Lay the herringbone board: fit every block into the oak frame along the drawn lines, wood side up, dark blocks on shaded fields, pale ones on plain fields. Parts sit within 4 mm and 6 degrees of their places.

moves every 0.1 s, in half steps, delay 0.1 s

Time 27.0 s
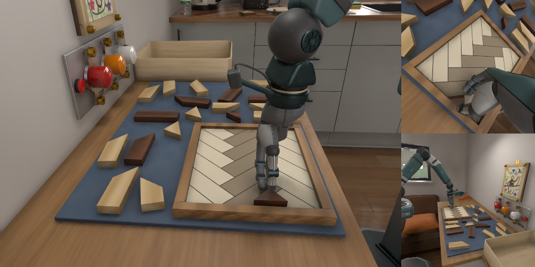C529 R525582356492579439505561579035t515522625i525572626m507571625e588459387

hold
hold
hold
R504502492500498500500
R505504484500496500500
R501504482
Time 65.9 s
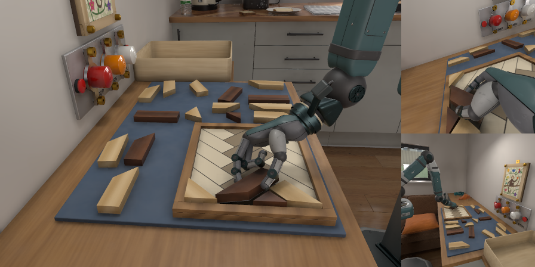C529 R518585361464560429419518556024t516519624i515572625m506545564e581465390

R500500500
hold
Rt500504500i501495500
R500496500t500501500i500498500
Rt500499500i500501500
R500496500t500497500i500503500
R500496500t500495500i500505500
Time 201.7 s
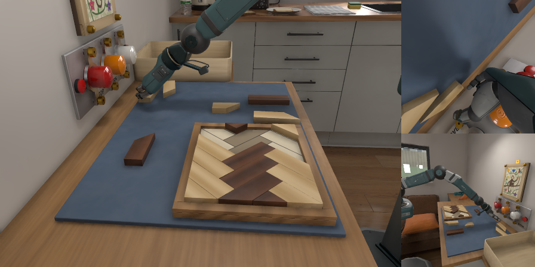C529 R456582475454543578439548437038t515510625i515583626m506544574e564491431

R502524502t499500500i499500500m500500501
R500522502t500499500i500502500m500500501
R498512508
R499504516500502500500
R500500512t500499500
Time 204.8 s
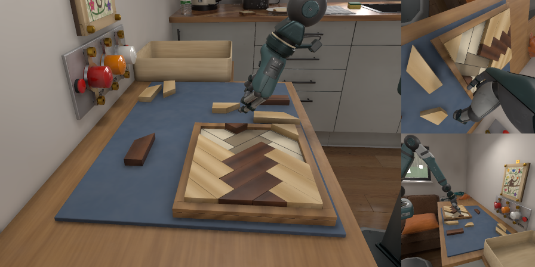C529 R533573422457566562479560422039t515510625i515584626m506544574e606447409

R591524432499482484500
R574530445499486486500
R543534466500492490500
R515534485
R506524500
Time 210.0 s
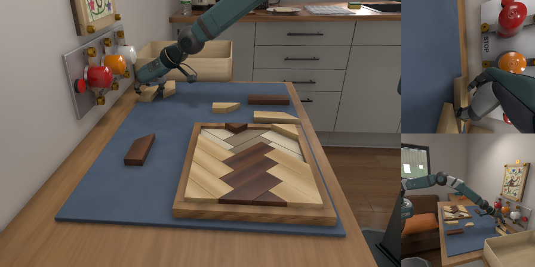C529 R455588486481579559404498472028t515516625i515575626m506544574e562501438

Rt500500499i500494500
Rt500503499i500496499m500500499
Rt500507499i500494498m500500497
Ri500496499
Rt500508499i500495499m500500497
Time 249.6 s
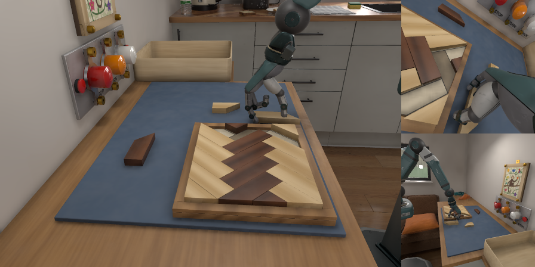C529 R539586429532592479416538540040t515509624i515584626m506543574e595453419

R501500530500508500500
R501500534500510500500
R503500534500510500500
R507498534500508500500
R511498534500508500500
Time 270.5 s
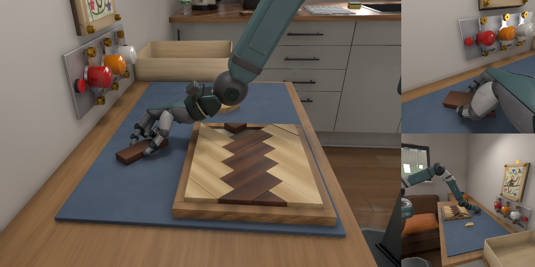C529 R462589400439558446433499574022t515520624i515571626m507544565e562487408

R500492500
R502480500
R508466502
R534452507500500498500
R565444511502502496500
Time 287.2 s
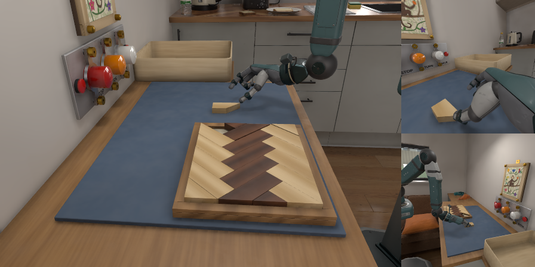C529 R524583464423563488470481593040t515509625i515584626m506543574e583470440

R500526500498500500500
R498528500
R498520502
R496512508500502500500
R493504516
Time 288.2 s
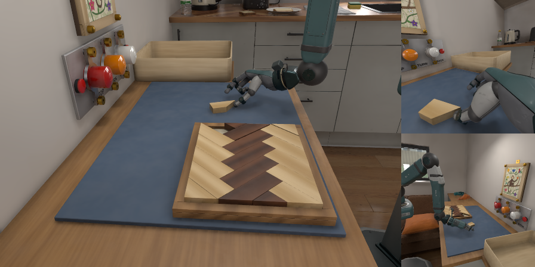C529 R520588471423563491474482595040t515509625i515584626m506543574e580476444

R481500523500502500500
R481500521
R479500519
R479500515
R482500511
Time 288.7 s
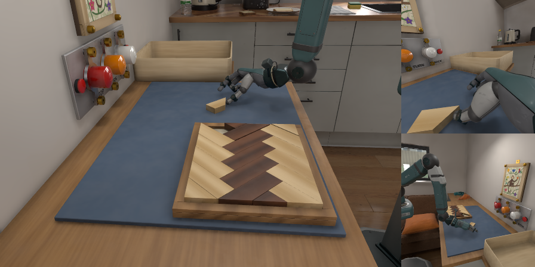C529 R514588476423563491474482595040t515509625i515584626m506543574e579477445

R490498506
R496496504
R502490502
R504482500500500498500
R502472496502498494500
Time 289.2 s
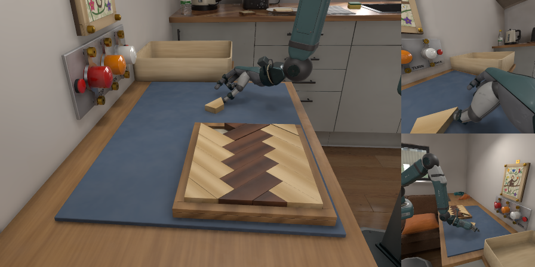C529 R514586477423564491474482595040t515509625i515584626m506543574e580475444

R498464488504494490500
R491466472509484474500
R484472457512472457500
R480480449516466449500
R478490447516462449500
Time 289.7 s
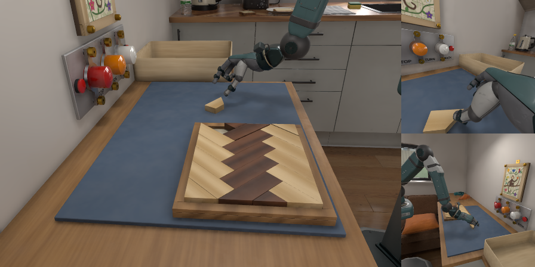C529 R511580468446583486453484587040t515509625i515584626m506543574e588462435

R478502449514458451500
R480512451512460455500
R484520461509468466500
R489524474505480480500
R496516488502492492500
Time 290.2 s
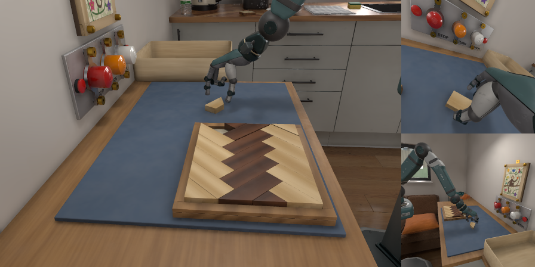C529 R508584458483597484425498566040t515509625i515584626m506543574e587461430

R498506496500498498500
R500500498
hold
hold
R498500506500500498500t500504500i500497500
R498502510502498498500
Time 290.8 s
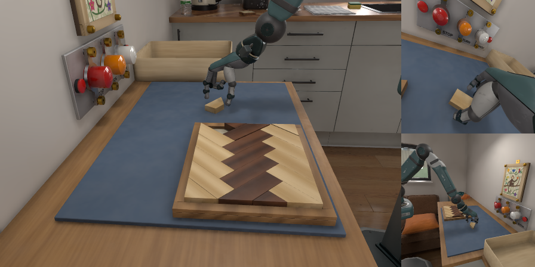C529 R508584458484597484424498565039t515510625i515584626m506543574e587462430

R498508508i500497500
R500516504t500503500i500496500
R500518500t500503500i500495500
R500514500t500503500i500495500
R500508500t500504500i500494500
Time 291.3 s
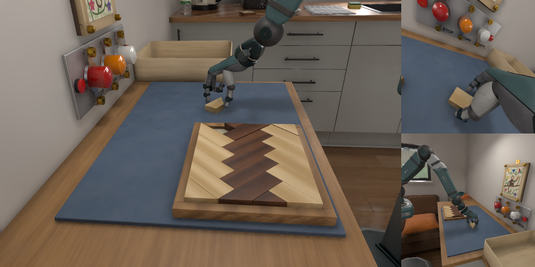C529 R508588459484597484424498565030t515515625i515577626m506543574e584464431

Rt500504500i500493500
Rt500504500i500493500
Rt500504500i500493500
Rt500505500
R500500500502498500500t501504499i501495499
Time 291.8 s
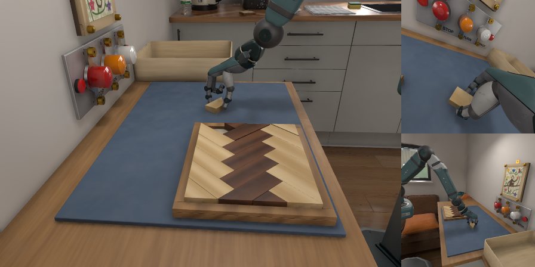C529 R508588459484598484424498565023t515519625i515570626m506543574e584464431

R500500500506490496500t501507499i501492498m500500497
R498498498514478489500
R496496496519468485500t500509499i501491498m500500497
R496496494525460485500m500500497
R496498494531454487500m500500497
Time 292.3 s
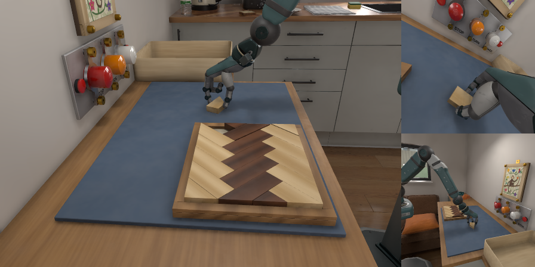C529 R508587459497600499409498542022t515519625i515569626m506544569e584464430

R498500494533452487500
R500502492536450491500m500500497
R500502492538450492500
R502502492540452496500
R504502492542452500500m500501498
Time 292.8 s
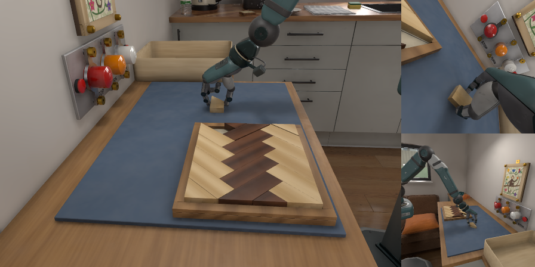C529 R508588458496594533400497496022t515519625i515569626m506544566e583464428

R504504492544454504500
R504504492544458506500
R506508494547462512500
R508508494549466516500
R506508496541474514500
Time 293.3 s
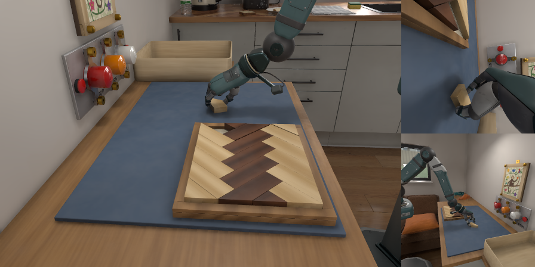C529 R508588457471571564408498461023t515519625i515569626m506545565e580466427

R504506496530482511500
R502500498516490507500
R502492498
R500478496
R499464484498498500500
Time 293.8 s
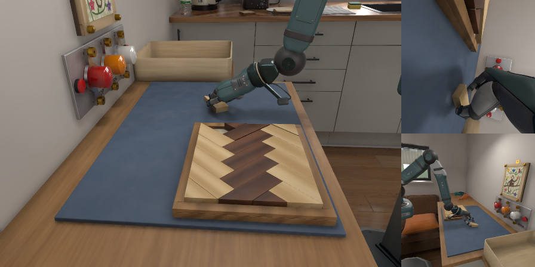C529 R508585456464563569411498455023t515519625i515569626m506545565e579467427

R500454448496492498500
R500448412492486496500
R501454388488484495500
R499466378488482495500
R497486380488482495500
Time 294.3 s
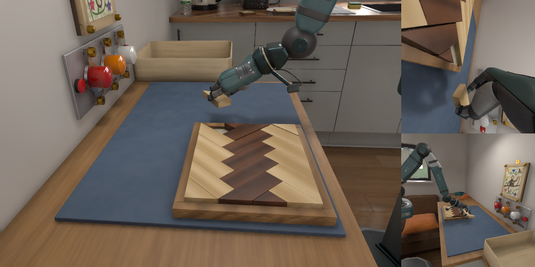C529 R508575434458569559417497445023t515519625i515569626m506545565e589456415

R497504390490482494500
R499518418492488494500
R500526450494492496500
R499520476
hold
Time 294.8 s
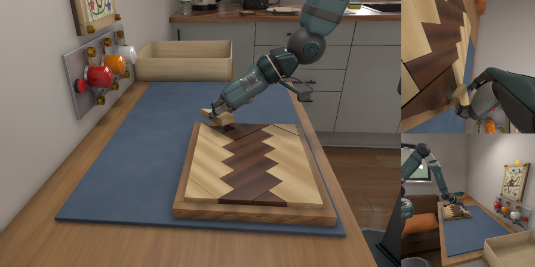C529 R508579416456574551422497437023t515519625i515569626m506545565e587457409

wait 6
R500500500
hold
hold
R500500498502498498500
R500502496502496494500
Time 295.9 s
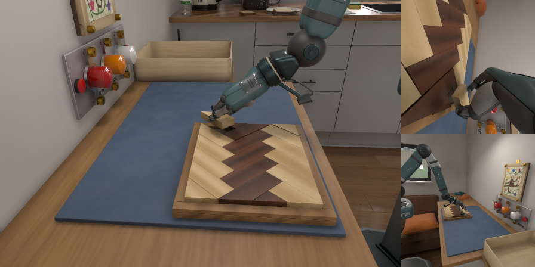C529 R508579415456574551423497436023t515519625i515569626m506545565e587457408

R500506496
R500508498
R500510500500500500500
R500512500
R502512498
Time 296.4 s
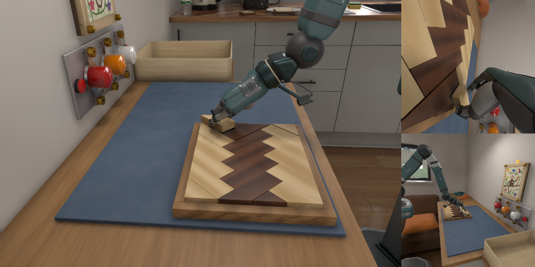C529 R508581415457574551423499436023t515519625i515569626m506545565e585459408

R504510496500498500500
hold
R502502498
R500502500
hold
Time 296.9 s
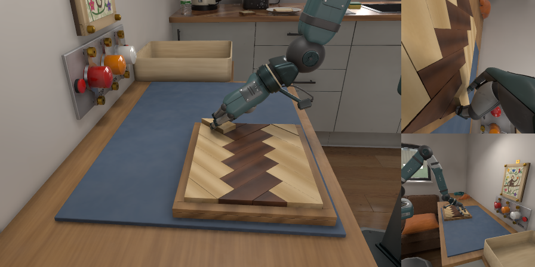C529 R508583414456574551424500435023t515519625i515569626m506545565e584459408

hold
Rt501507499i501494499
R500502500t500502500i500498500
Rt500499500i500501500
R500498500500500498500t500497500i500503500
R502482500t500495500i500505500
R506460500500500496500t500484499i500520499m500499504
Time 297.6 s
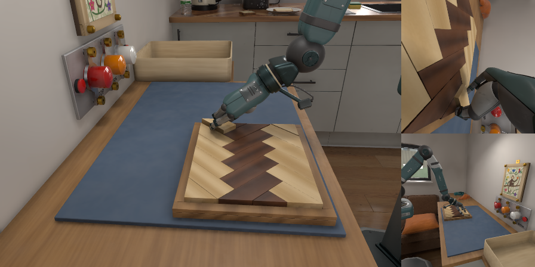C529 R509580414457575551424500435029t515514625i515573626m506545565e586458408

R518430499500500492500t500487499m500499507
R528410499500500490500t500492499i500513499m500499507
R526422499500500490500t500499500i500503500m500500505
R518448499500500490500m500500503
R508476500
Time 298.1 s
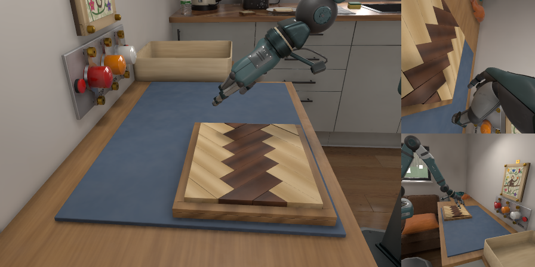C529 R514563414463578550424506435047t515504624i515589625m506543573e605447407

Rm500500501
hold
hold
hold
hold
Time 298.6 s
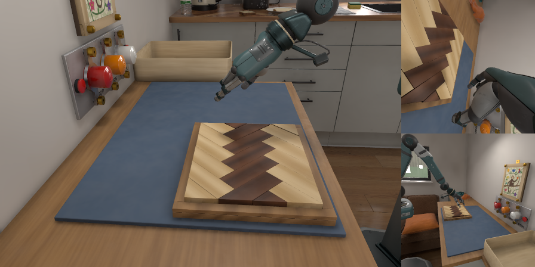C529 R515563414463578550424506435047t515504624i515589625m506543574e606447407

hold
hold
hold
hold
hold
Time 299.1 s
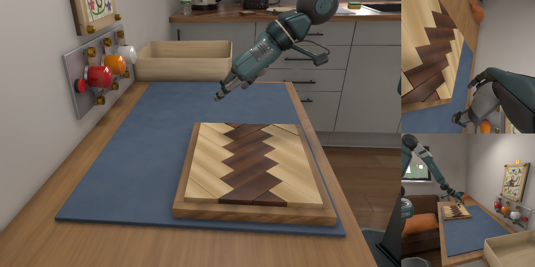C529 R514563414463578550424506435047t515504624i515589625m506543574e606447407

done
